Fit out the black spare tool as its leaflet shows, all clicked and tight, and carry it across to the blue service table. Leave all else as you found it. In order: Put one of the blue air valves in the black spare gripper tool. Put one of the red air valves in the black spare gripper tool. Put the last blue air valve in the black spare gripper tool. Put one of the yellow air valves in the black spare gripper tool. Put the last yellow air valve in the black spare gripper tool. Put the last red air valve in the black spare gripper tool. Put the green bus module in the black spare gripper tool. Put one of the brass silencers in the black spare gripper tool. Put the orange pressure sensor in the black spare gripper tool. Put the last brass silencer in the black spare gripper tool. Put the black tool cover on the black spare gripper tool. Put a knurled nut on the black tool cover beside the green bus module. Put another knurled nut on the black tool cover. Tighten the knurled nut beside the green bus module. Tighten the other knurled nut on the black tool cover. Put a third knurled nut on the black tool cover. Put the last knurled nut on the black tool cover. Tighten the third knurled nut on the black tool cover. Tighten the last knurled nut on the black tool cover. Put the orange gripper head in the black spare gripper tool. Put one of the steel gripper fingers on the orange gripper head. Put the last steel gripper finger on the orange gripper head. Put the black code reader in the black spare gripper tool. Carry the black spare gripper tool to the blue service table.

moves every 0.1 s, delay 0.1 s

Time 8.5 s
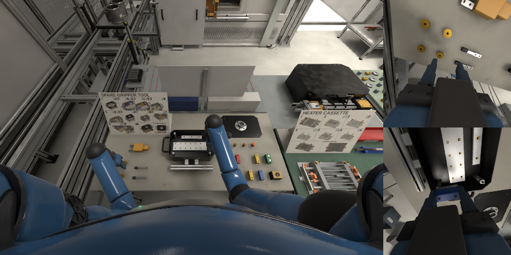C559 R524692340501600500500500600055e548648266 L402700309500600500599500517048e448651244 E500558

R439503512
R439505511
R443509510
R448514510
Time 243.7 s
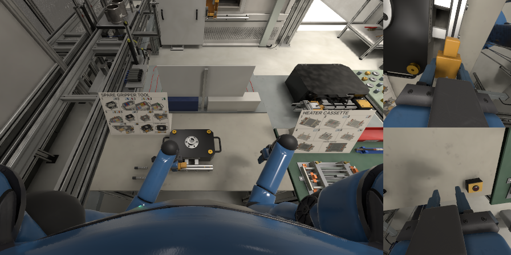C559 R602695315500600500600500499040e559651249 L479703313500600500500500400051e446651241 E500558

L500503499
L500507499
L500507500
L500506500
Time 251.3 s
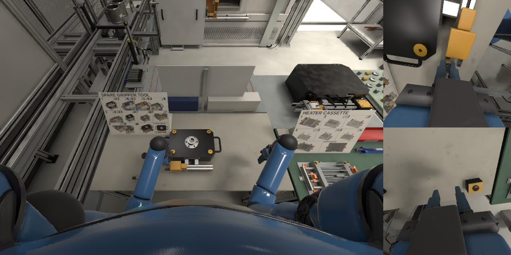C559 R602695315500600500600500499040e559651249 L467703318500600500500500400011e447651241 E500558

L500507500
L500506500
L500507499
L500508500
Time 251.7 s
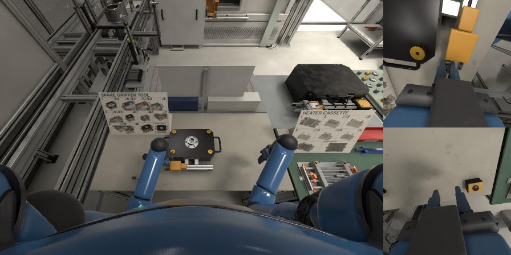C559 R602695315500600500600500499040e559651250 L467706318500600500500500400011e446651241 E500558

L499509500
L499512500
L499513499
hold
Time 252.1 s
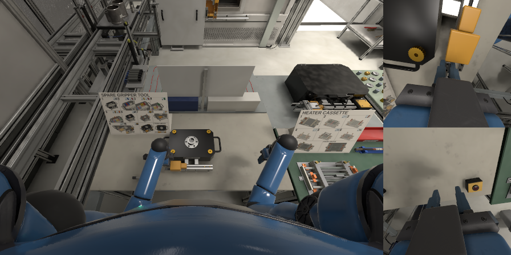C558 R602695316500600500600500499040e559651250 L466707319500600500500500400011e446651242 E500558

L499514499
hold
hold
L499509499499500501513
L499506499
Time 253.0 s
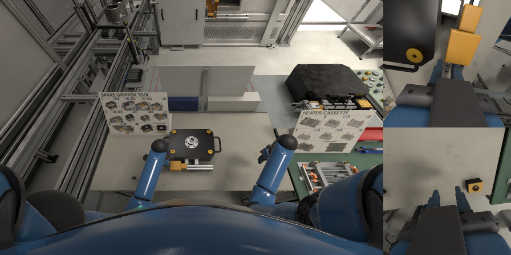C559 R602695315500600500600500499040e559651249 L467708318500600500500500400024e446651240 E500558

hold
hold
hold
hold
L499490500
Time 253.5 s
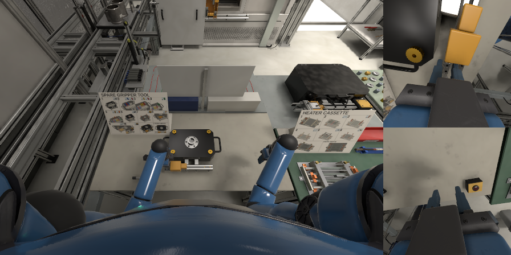C559 R602695315500600500600500499040e559651250 L467708318500600500500500400024e446651240 E500558

L496481498500500500510
L487479494
L476482489
L465489484
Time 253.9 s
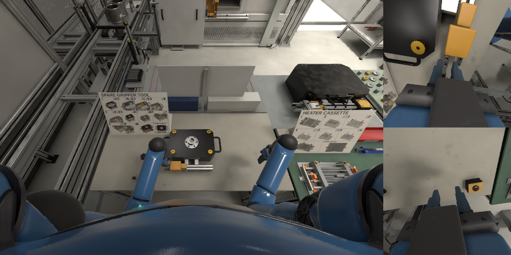C559 R602695315500600500600500499040e559651249 L462700316500600500500500400024e446651237 E500558

L458497480
L454502479
L453506479500501501500
L458514481
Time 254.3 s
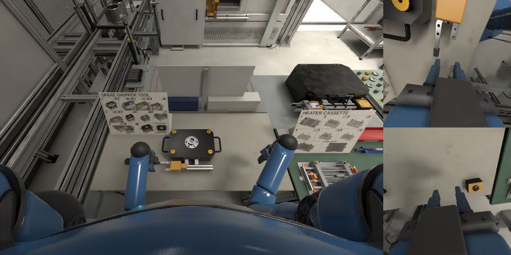C559 R602695315500600500600500499040e559651250 L446699309501600500500500400034e448650229 E500558

L465521485
L476526489
L486527494
L493524498
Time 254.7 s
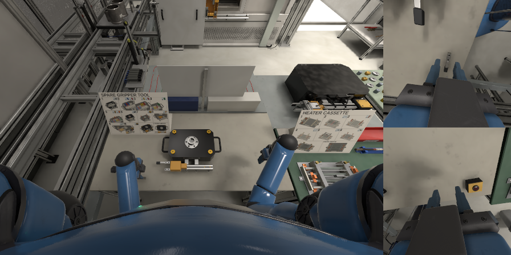C559 R602695315500600500600500499040e559651250 L431707302500600500499500400034e453649225 E500558

L496518499
L499510499
L500503500
hold
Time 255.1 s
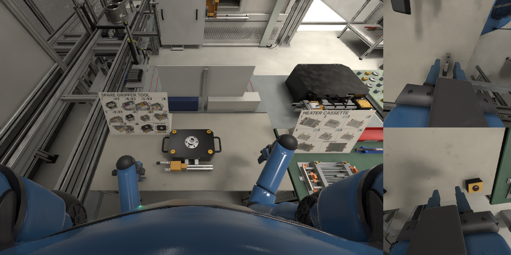C559 R602695315500600500600500499040e559651249 L429715301500600500499500400034e454649225 E500558

hold
L500509500
L500517499
L500519499
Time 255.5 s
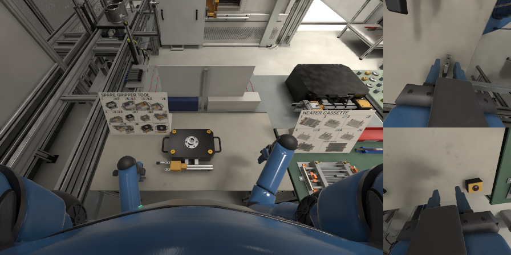C559 R602695315500600500600500499040e559651250 L429718301500600500499500400034e454649226 E500558

L500517499
L500511499
hold
hold
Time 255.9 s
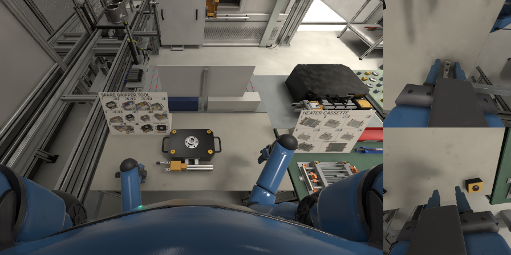C559 R602695315500600500600500499040e559651249 L429724301500600500499500400034e453649226 E500558

L501499500500501500465
hold
hold
hold
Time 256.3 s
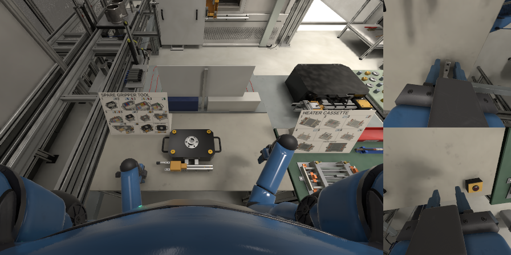C559 R602695315500600500600500499040e559651249 L429724301500600500498500400034e453649226 E500558

hold
hold
hold
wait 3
L500489500
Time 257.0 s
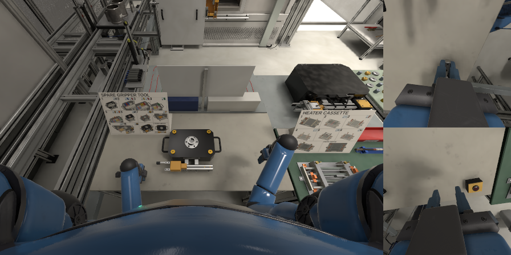C559 R602695315500600500600500499040e559651249 L429724301500600500498500400011e453649226 E500558

L502477500
L507467501
L513461503
L527462506
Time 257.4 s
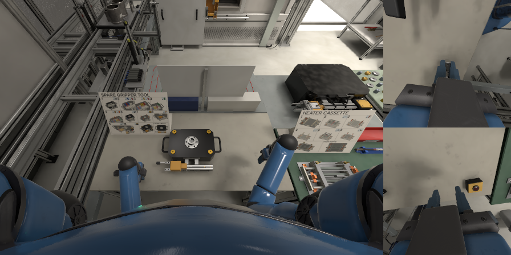C559 R602695315500600500600500499040e559651249 L431715301499600500498500400011e453649224 E500558

L540469509500499499500
L548481511
L550493512
L545499511
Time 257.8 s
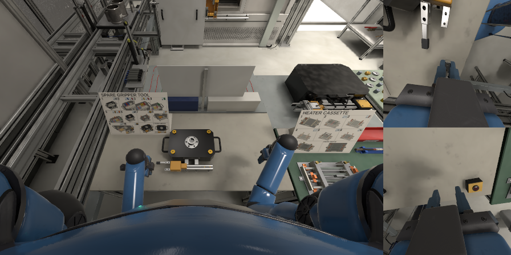C559 R602695315500600500600500499040e559651250 L446702305499600501499501400011e448649225 E500558

L538500508
L530501506
L522502505
L512501503
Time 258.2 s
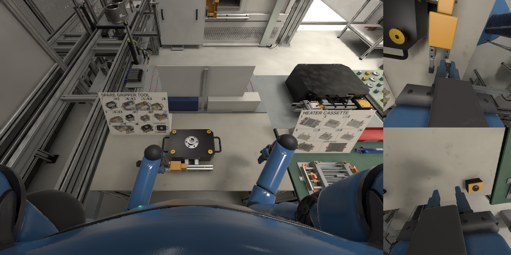C559 R602695315500600500600500499040e559651249 L463702308500600500499500400011e444650230 E500558

L504500501
hold
hold
L500504500
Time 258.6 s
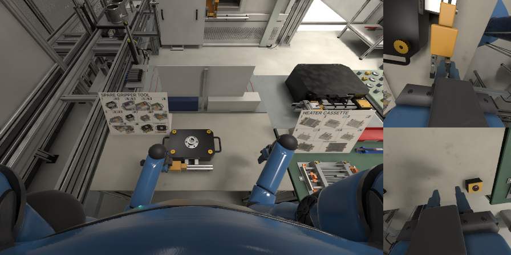C559 R602695315500600500600500499040e559651249 L466702309500600500499500400011e444650232 E500558

L500507499
L500508499500499500500
L500507500
L500506500
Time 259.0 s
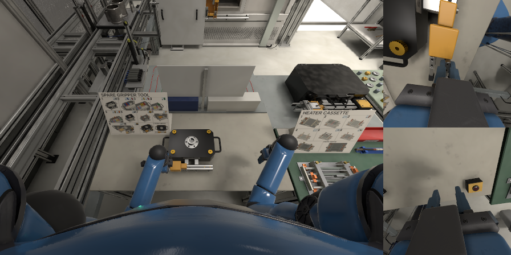C559 R602695315500600500600500499040e559651249 L466705309500600500500500400011e444650232 E500558

L500506500
L500508500
L500509500
L500511500
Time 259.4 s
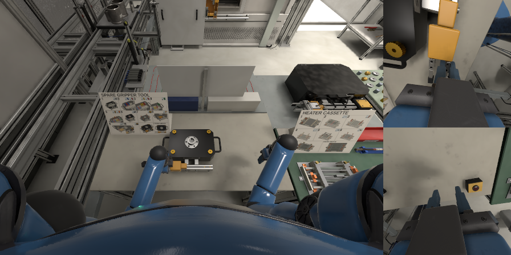C559 R602695316500600500600500499040e559651250 L466707310500600501500501400011e444650233 E500558

L499513500
hold
hold
hold
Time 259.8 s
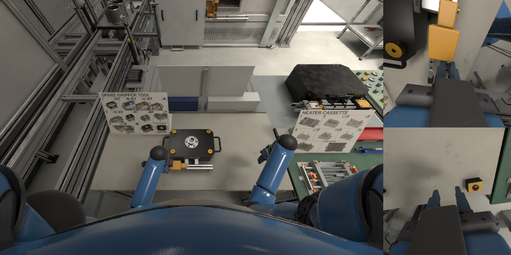C558 R602695316500600500600500499040e559651251 L466707310500600501500501400011e444650234 E500558

hold
L499509500499500500513
L499505500
hold
L500501500
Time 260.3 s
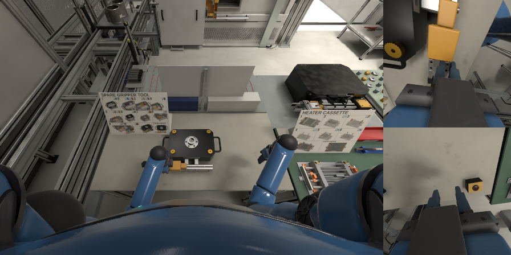C559 R602695315500600500600500499040e559651250 L466707309500600500500500400021e444650233 E500558

hold
hold
hold
hold
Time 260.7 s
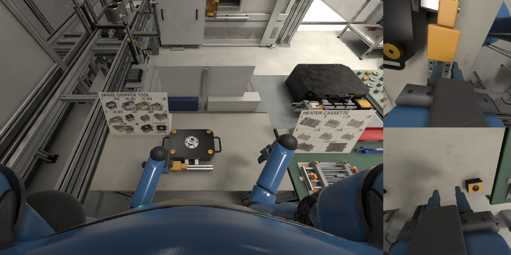C559 R602694315500600500600500499040e559651249 L466708309500600500500500400024e444650232 E500558

R509499496 L499489502499499500500
R519499491500500500538 L498478505498495500510
R528499486 L495474511495485500500
R535500482500499500500 L492476518491474499500
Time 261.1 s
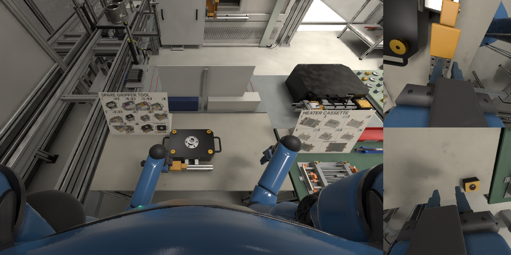C559 R606694313500600500600500499040e560651250 L466703309500600499503499400024e445650233 E500558

R539506481 L489485525489464496500
R539513481 L487494531488457493500
R529520486 L486499534487454491500
R518525492 L487500535487454490500
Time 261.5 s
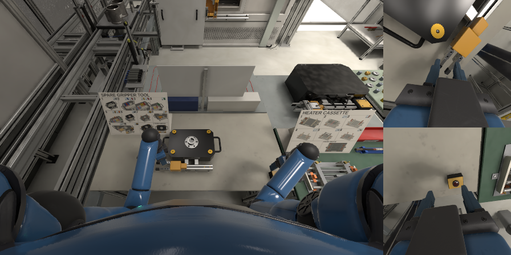C559 R622697305499600500600501500076e563650252 L461696320511598486551482416034e448651250 E500558

R508524495 L488502534490456489500
R503519497 L489504532494460488500
R500511499 L490508529497465489500
L492512524498470491500
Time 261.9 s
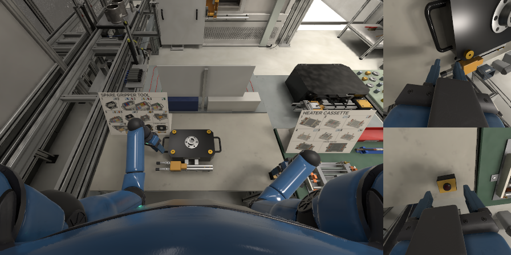C559 R627708302500600500600500500078e565650252 L456698337541591488587458475034e444649265 E500558

L495516517499479494500
L497517510501488497500
L499511504501495499500
L500504501
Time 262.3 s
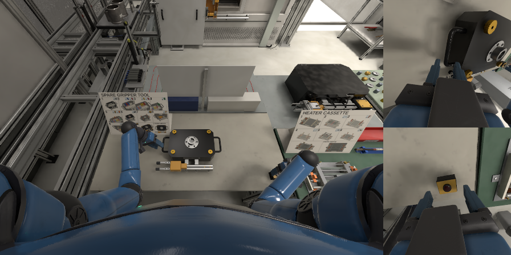C559 R627708302500600500600500500078e565650252 L454704343550587499587450499034e443648266 E500558

hold
hold
R500507499
R500515499
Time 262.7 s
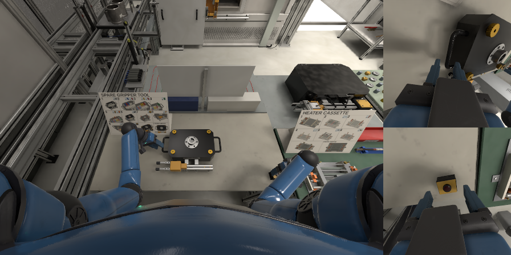C559 R627708302500600500600500500078e565650252 L454705344550587500587450500034e442648266 E500558

R500520499
R500520500
R500518500
R500515500
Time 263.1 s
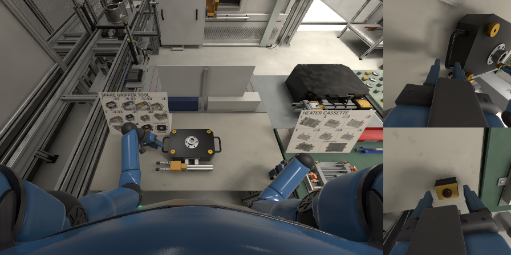C559 R627717302500600500600500500078e565650252 L454705344550587500587450500034e442648266 E500558

R500508500
hold
R500500500
R499500500500501500464
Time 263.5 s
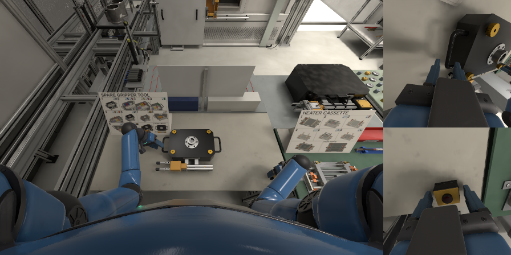C559 R627720302500600500600500500078e566650252 L454705344550587500587450500034e443648266 E500558

hold
hold
hold
hold
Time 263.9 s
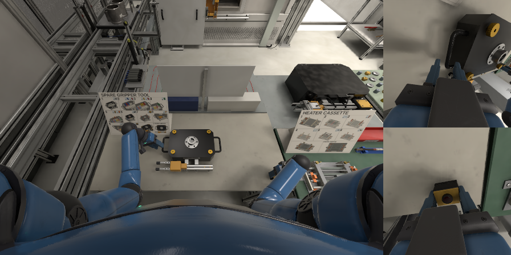C559 R627720302500600500600500499055e565650252 L454705344550587500587450500034e442648266 E500558

hold
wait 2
R498488500
R493476500
R481469501
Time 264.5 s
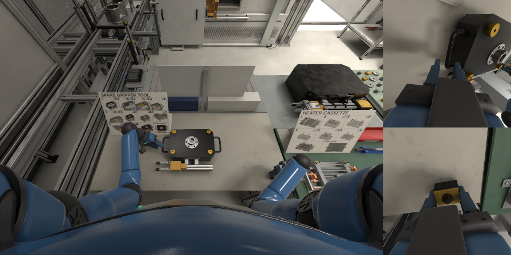C559 R626717302500600500600500499055e565650252 L454705343550587500587450500034e442648266 E500558

R468468503
R455472504
R446479505
R441486506
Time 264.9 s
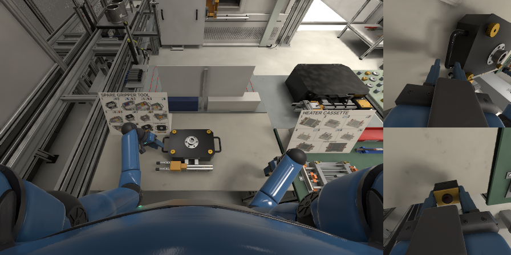C559 R610704304501600500600499499055e557651246 L454705344550587500587450500034e442648266 E500558

R439492506
R438496506
R438498506
R438500506
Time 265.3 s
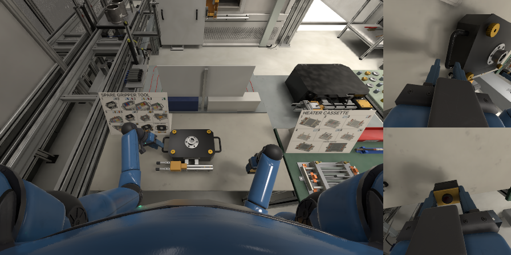C559 R584701307501600499600499499055e551651235 L454705344550587500587450500034e443648266 E500558

R437500506
R437500506
R438501506
R441501506
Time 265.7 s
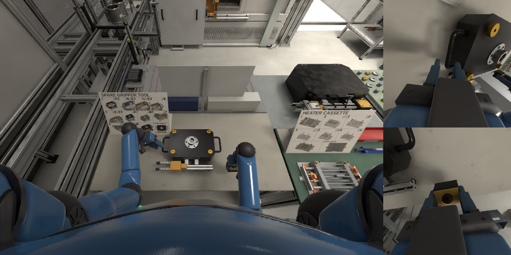C559 R553701310501600500600499499055e556650231 L454705344550587500587450500034e443648266 E500558

R444500505
R451500505
R459501504
R467501503
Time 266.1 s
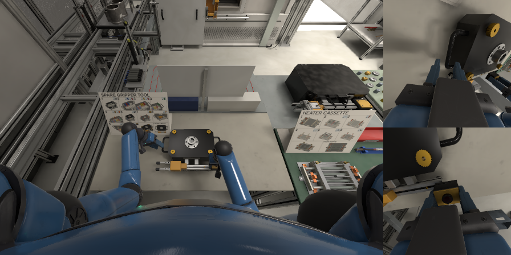C559 R534701312501600500600499499055e558651235 L454705344550587500587450500034e443648266 E500558

R475501503
R486500502
hold
hold
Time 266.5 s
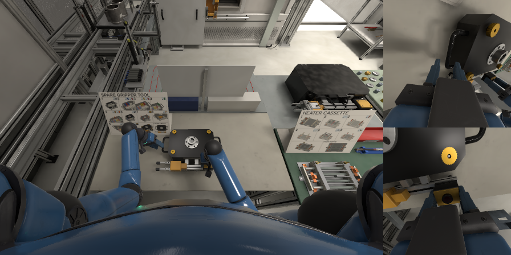C559 R525701313500600500600500499055e557651240 L454705343550587500587450500034e443648266 E500558

hold
hold
R500504500
R500508501
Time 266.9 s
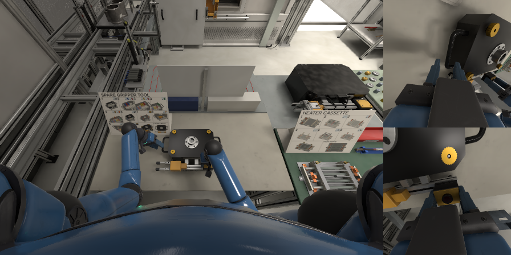C559 R525702313500600500600500499055e557651240 L454705344550587500587450500034e442648266 E500558

R500508501
R500506500
R500506500
R500507500
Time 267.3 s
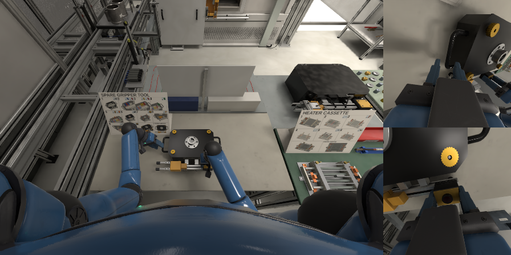C559 R525705313500600499600500499055e557651240 L454705344550587500587450500034e443648266 E500558

R500507500
R500509500
R500512500
R500514500500500500500
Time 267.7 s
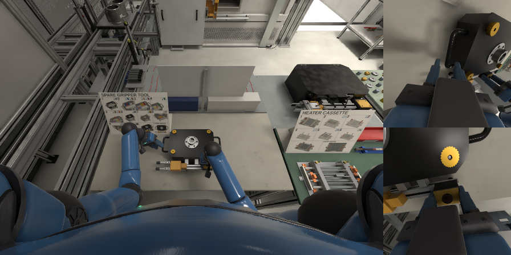C558 R525707314500600500600500499055e557651241 L454705344550587500587450500034e443648267 E500558

hold
hold
hold
R501510500500500500518
R501506500
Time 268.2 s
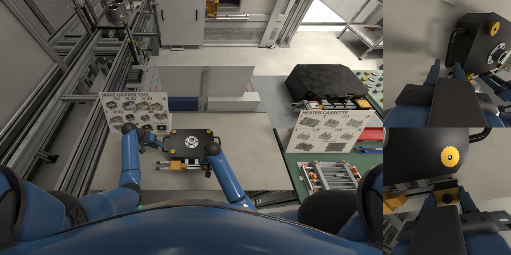C558 R525706314500600500600500499055e557651241 L454705344550587500587450500034e443648267 E500558

R500505500
hold
hold
R501499499
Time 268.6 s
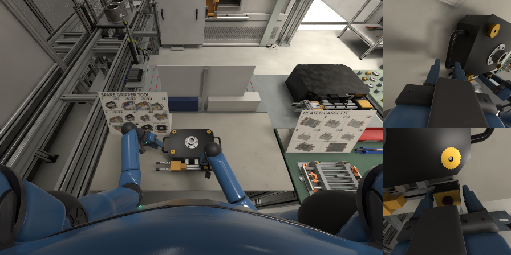C559 R525708313500600500600500499073e557651239 L454705343550587499587450500034e443648266 E500558

hold
hold
hold
hold
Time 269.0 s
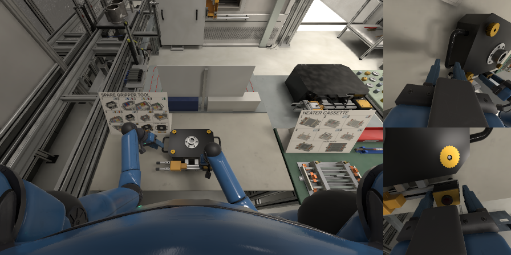C559 R525708313500600500600500499073e557651240 L454704344550587500587450500034e443648266 E500558

hold
R501488501
R503477503500500502461
R509474511500500506500
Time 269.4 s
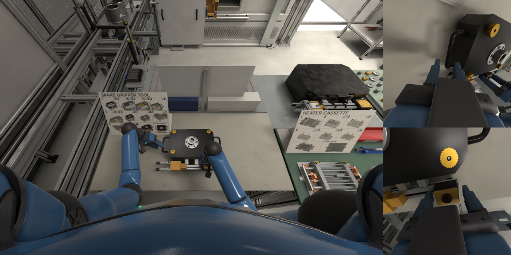C559 R525704313500600500600500499073e557651240 L454705343550587500587450500034e442648266 E500558

R517477521500500510500
R526486532500500515500
R532496539500500519500
R534501542500500520500
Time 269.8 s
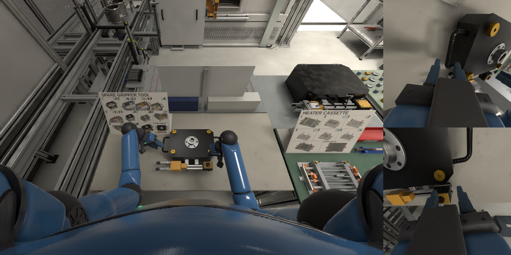C559 R535696324481598500598519499040e555651245 L454705344550587500587450500034e443648266 E500558

R532504539500500519500
R527508532500500516500
R521513524501500512500
R513516515501500507500
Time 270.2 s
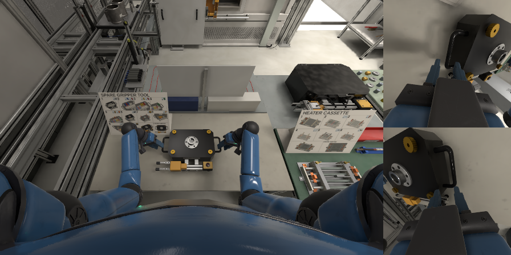C559 R547699339454589500589546500034e558650260 L454705343550587500587450500034e442648266 E500558

R507517508500501503500
R502511503
hold
hold
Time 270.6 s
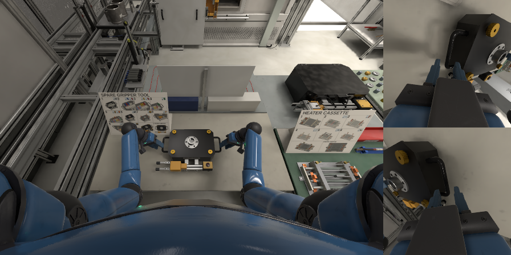C559 R550705343450587500587550499034e561648265 L454705344550587500587450500034e443648266 E500558

R495509499 L505509500
R491517499 L511517500
R489520499 L512519499
R490517500 L510517499
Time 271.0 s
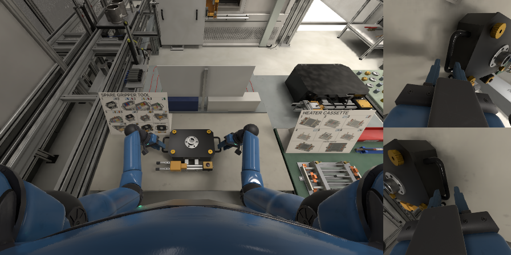C559 R548710343450587500587550499034e560648265 L457709344550587499587450500034e443648266 E500558

R494510500 L506511500
hold
hold
R500500500501500500466 L500499499501500500465
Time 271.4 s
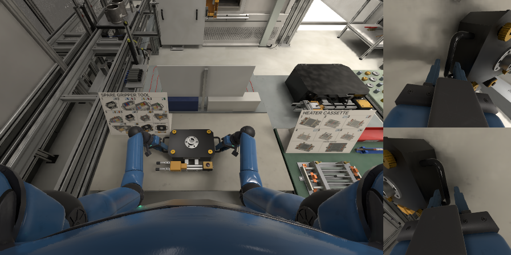C559 R546713343450587500587550499034e560648265 L459713343550587499587450500034e444648266 E500558

R500500500
hold
hold
hold
